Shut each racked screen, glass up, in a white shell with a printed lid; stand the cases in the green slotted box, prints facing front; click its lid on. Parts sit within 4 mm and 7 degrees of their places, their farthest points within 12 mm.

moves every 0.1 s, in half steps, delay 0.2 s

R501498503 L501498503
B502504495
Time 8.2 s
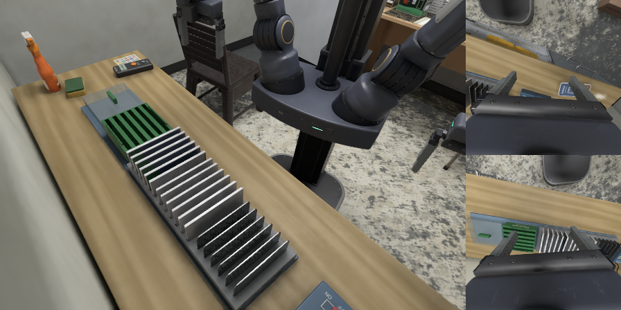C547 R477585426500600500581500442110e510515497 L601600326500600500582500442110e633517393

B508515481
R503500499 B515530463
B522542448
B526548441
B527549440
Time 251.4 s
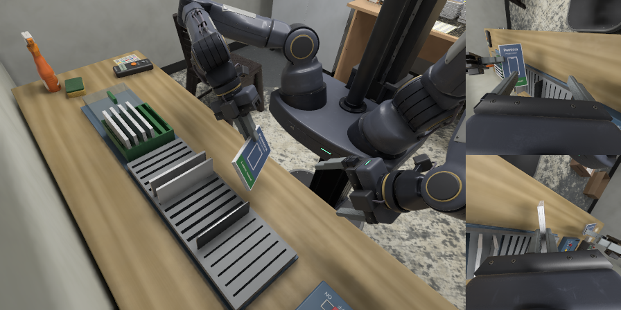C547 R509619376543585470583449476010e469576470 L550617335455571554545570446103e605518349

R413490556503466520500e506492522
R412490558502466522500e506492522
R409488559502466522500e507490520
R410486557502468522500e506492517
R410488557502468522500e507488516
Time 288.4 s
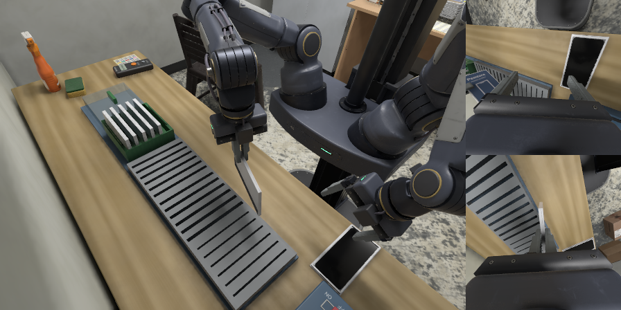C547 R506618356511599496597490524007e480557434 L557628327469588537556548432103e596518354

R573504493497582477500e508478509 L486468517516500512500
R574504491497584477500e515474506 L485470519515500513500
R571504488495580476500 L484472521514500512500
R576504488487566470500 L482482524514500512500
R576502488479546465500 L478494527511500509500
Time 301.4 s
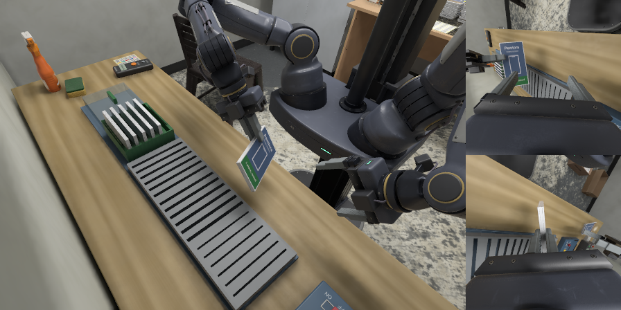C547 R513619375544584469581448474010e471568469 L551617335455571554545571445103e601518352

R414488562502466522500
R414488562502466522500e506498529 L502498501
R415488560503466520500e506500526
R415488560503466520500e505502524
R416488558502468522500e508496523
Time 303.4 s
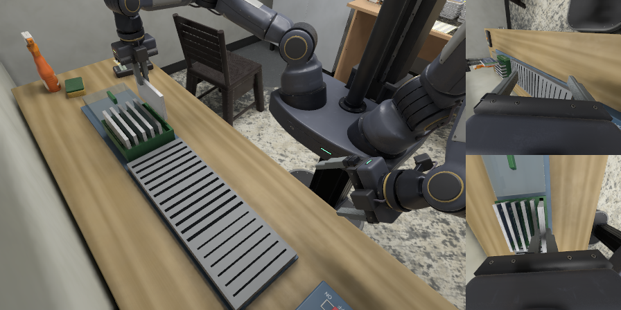C547 R430615432500600500577500564010e478566493 L550616335455571554545571445103e601518352

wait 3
R505496499
hold
R504496498
hold
R503498499
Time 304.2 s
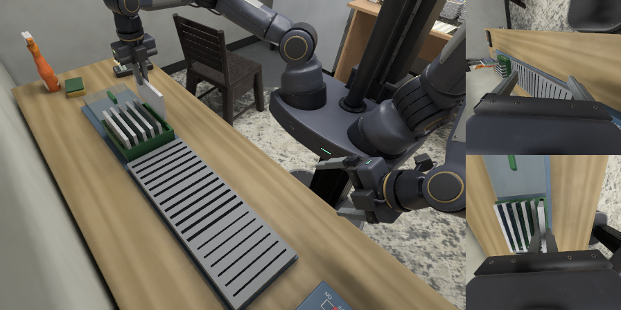C547 R430615431500600500577500564010e478566493 L550616335455571554545571445103e601518352

hold
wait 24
R503510499497500498500
R501524498495500497500
R501538498495500497500
R502542501497500498500
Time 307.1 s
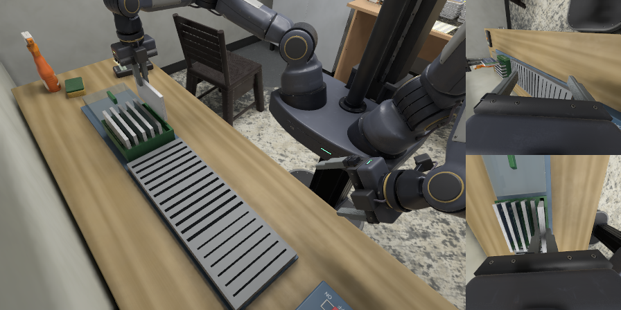C547 R430616431501600499577500564010e478567493 L551617335455571554545571445103e601518352

R503534502
R502522501
R503510499
R502506501e497512501
R505502503
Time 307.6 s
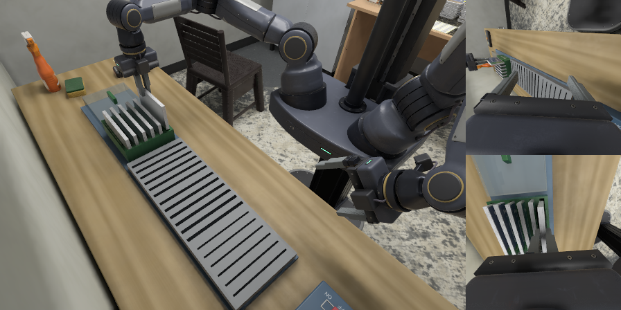C547 R430625431502600497577500564010e477571494 L550616335455571554545571445103e601518352

R506502506
R505502507
R501500505
R498498503
R497500501
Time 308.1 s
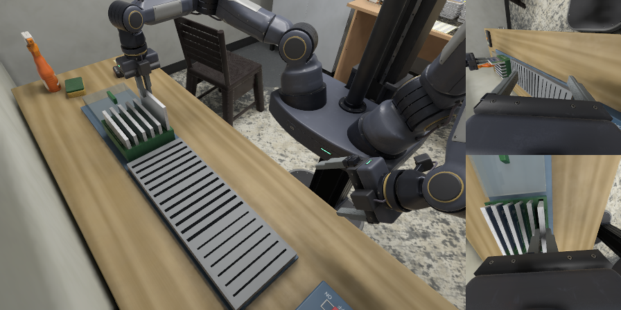C547 R430626432502600497577500564010e477572495 L550617335455571554545571445103e601518352

R498500499502500501500
R501500498503500502500
R504500498504500505500
R506502497
hold
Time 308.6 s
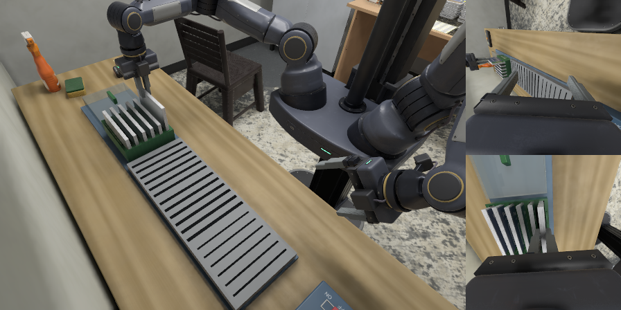C547 R429626432501600499577500564010e477572495 L550616335455571554545571445103e601518352

R503498499502500501500
hold
hold
hold
hold
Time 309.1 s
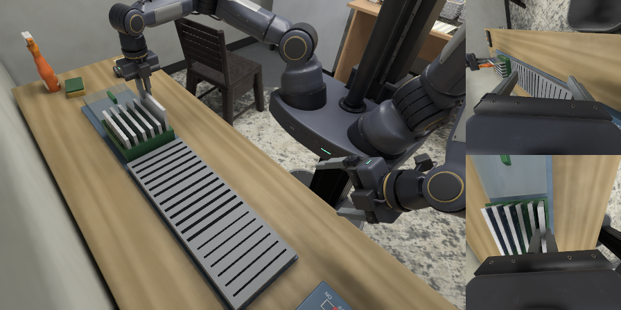C547 R430627431500600500577500564010e477572494 L550617335455571554545571445103e601518352

R504508500
R504520500
R503534499
R503540499
R502536501e493524501
R502528501500500500500e495522501
R502518501
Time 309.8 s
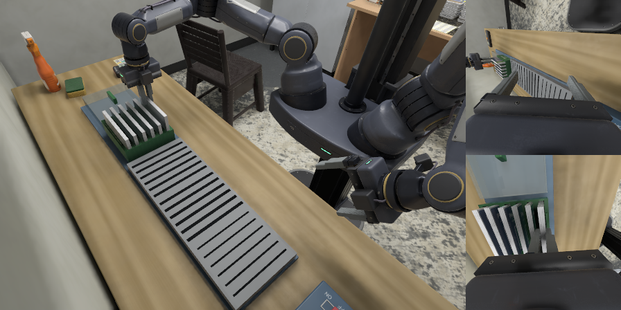C547 R430633431500600500577500564010e476575495 L550617335455571554545571445103e601518352

R504508500500500500510
R503502499500500500506
hold
hold
hold
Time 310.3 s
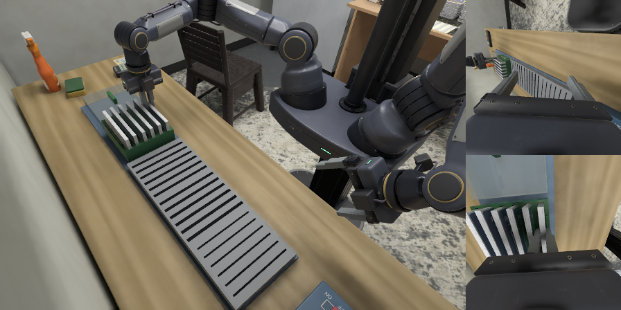C547 R430638431500600500577500564010e476578495 L551616335455571554545571445103e601518352

hold
R503496502
R503486502
R502472501
R494450503
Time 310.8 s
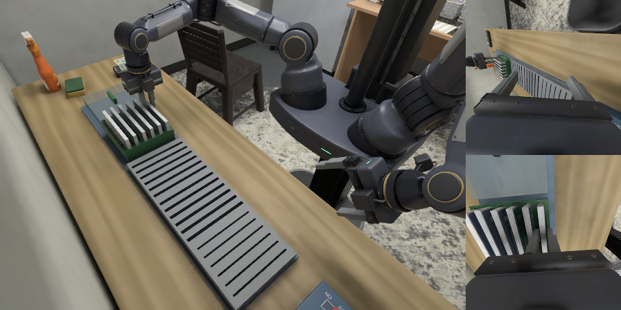C547 R430638431500600501577500564016e476578495 L550617335455571554545571445103e601518352

R482438511e501478489
R452452528e496492486
R423478542e488508477
R410498550e485516471
R411504548500500500514e482522462
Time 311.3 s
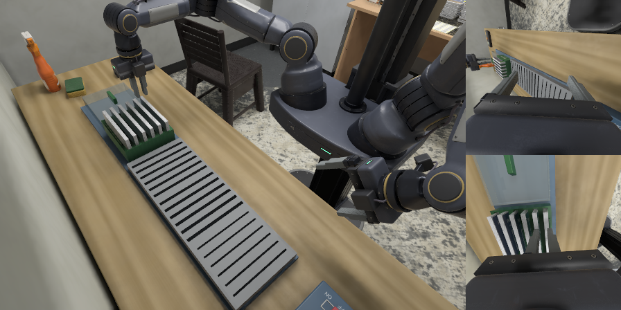C547 R423627435500600500577500564016e476573494 L551616335455571554545571445103e601518352

R413510547
R418516543
R426520541
R434522536
R450518527501500503500
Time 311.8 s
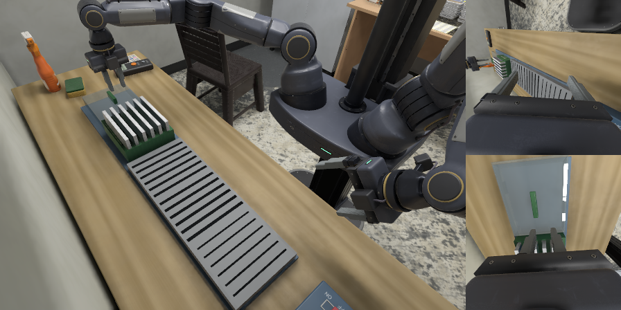C547 R401630447501600500577499564030e471578482 L550616335455571554545571445103e601518352

R471512515
R488504509
hold
R502498501
hold
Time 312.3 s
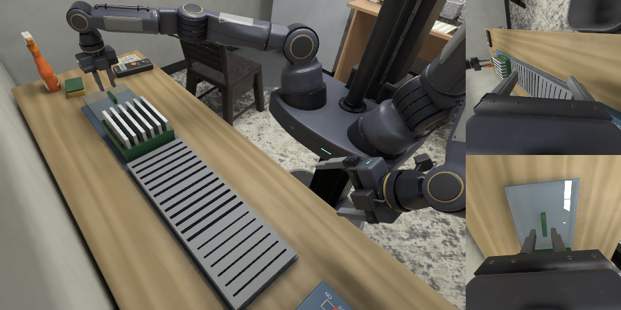C547 R391633452500600500577500564030e468583467 L550617335455571554545571445103e601518352

hold
B500499500
B500491500
B500480500
B500472500
B500477500
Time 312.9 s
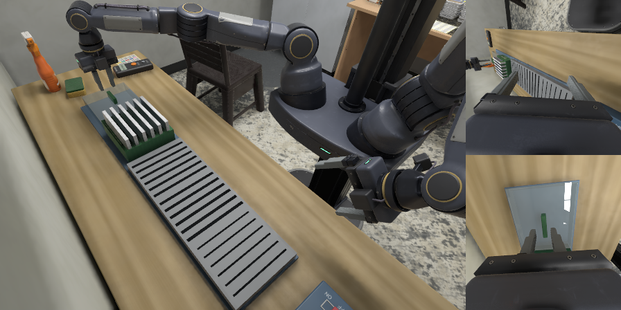C547 R390633453500600501577500564030e467583468 L550617336455571554545571446103e601518352

hold
hold
hold
hold
hold
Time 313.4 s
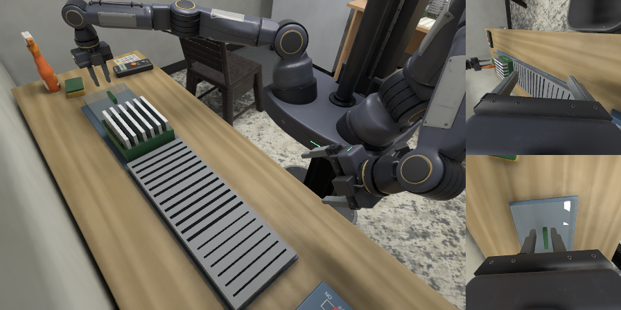C547 R385633459500600500577500564030e461583474 L545617342455571554545571445103e595518359

hold
hold
hold
R517504487
R528510475
R532512472
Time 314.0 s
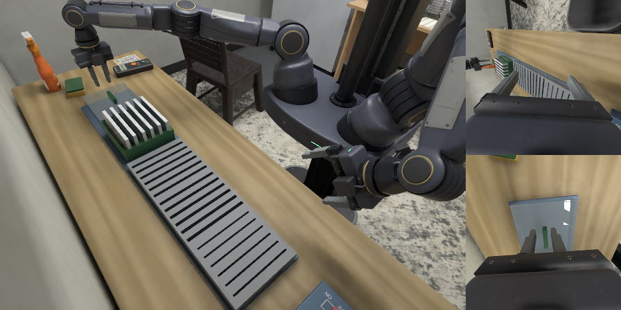C547 R385633459500600500577500564030e461583474 L544616342455571554545571445103e595518359

R529512473
R521514480
R516516488
R509522496
R504528500
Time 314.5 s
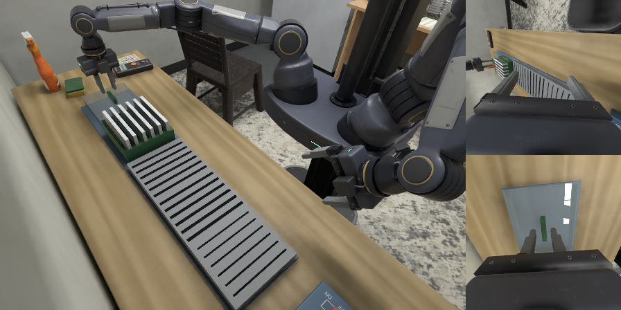C547 R391637453500600500577500564030e463582484 L544616342455571554545571445103e595518359

R502530501
R503524499
R503514499
R503506499500498500476
hold
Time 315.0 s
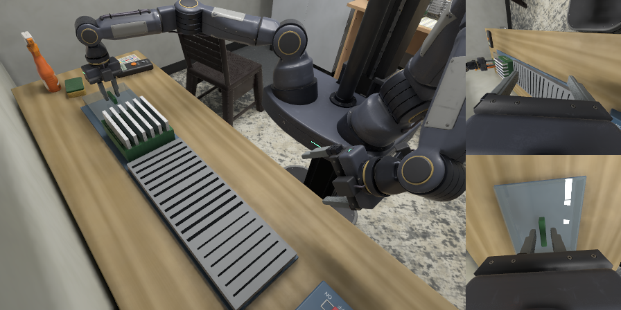C547 R392644452500600500577500564030e463585486 L544617342455571554545571445103e595518359

hold
R502498501
hold
hold
hold
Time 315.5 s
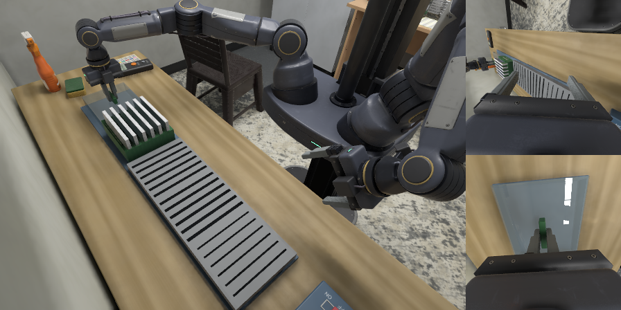C547 R392645452500600500576500565012e463586485 L544616342455571554545571445103e595518359

hold
R502496501
R502486501
R503470499
R503444499e502478492
R503420499e504474489
R503402499e505462480
R507396495
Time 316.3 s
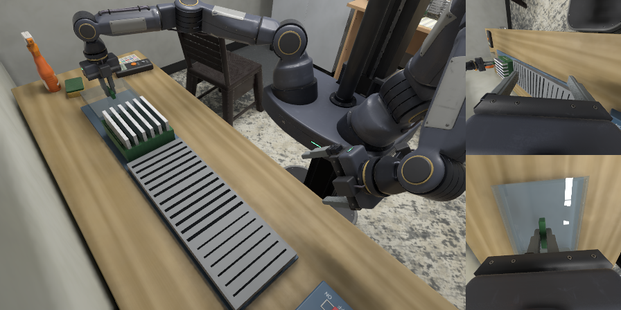C547 R392638452500600500576500565012e463583485 L544616342455571554545570445103e595518359

R524412474
R544434451
R559468432500502500500
R567490423e506488513
R569502420e504502509
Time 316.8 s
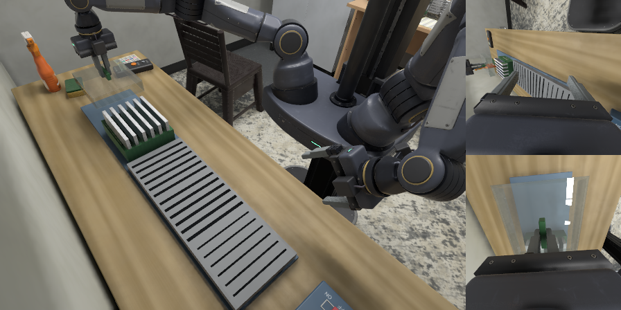C547 R397617445500600500576500565012e465572482 L544617342455571554545571445103e595518359

R569506420
R562508427
R553508438
R544506451
R528502470
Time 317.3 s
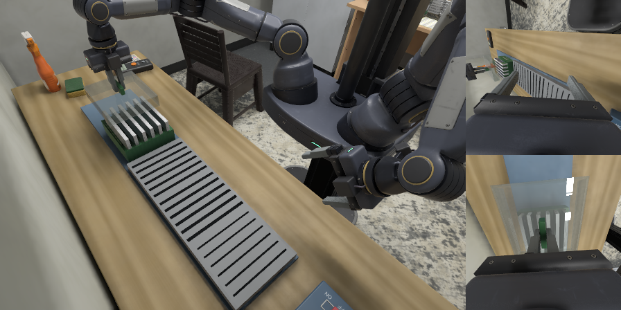C547 R413619426500600500577500564012e466571484 L544616342455571554545571445103e595518359

R514500487
hold
hold
hold
hold
hold
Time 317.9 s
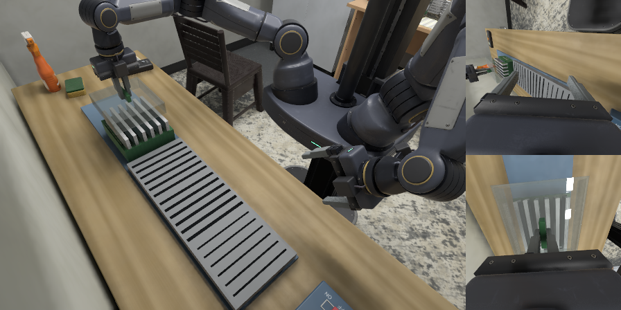C547 R418620420500600500577500564012e465570482 L544617342455571554545571445103e595518359

hold
R500498500
hold
R502498501
hold
R504496500
R508494493
R513494485e495506488
R518502476504498498500
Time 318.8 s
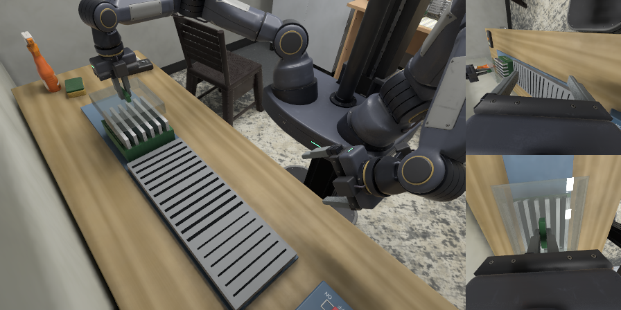C547 R418620420500600500577500564012e465570482 L544617342455571554545571445103e595518359

R519514474
R514526480504500498500
R505532491
R501530498503500499500
R501524503
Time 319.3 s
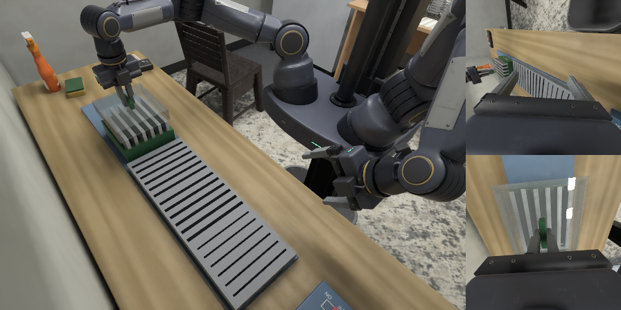C547 R421623415502600501577498564012e464572479 L544616342455571554545571445103e595518359

R502508501
R502504504
R506502506
R508500507
R507500504498500503500
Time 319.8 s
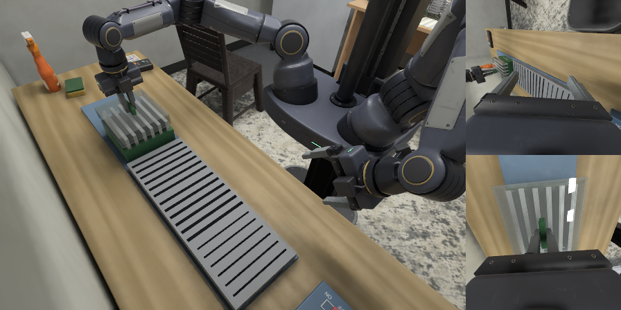C547 R421628415502600503576496564012e464574478 L545617342455571554545571445103e595518359

R507502504494500506500
R505504503
R502504501
hold
hold
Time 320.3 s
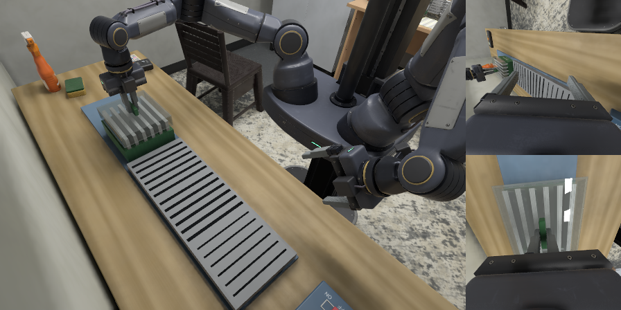C547 R422629416499600501576500564012e464574482 L545616342455571554545571445103e595518359

hold
R502504501
R502510501e497514501
R503516502
R503516502
R503518502
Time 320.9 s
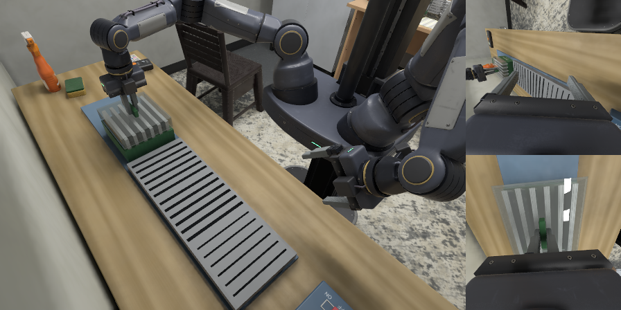C547 R422631416499600501576500564012e464575482 L545617342455571554545571445103e595518359

R503522502
R503526502
R503526502
hold
R502528504
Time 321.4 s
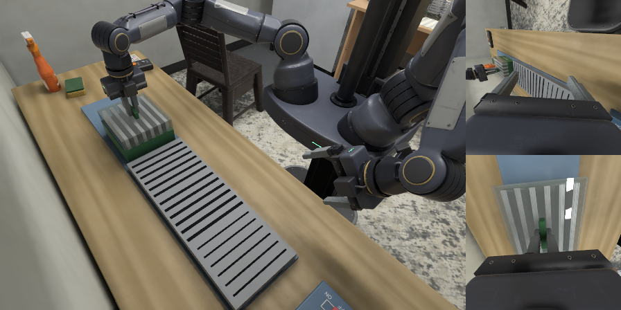C547 R422632416498600501577501564012e464576482 L545616342455571554545571445103e595518359

hold
hold
R502532504
R502536504
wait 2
R502526504
R502516504
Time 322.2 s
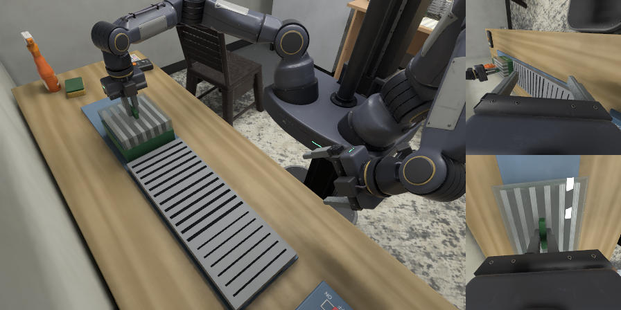C547 R422632416499600501577500564012e464576482 L545617342455571554545571445103e595518359

R502506504
R502498504
R502494504
R503490502
hold
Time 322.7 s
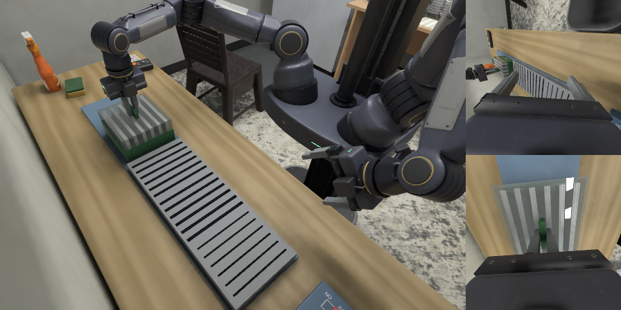C547 R422632416499600501577500564012e464575482 L544617342455571554545571445103e595518359

hold
R503496502
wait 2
R503490502
R502482501
R498478499502500497500
R494482494506500494500
